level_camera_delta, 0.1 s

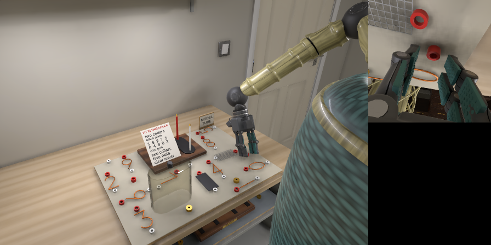R 257 604 832, 19 87 -46, 93 0 38, 40. Base. Camera 648, -1 49 87, 100 2 0

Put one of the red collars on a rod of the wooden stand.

R500502500500500500500 B500500500
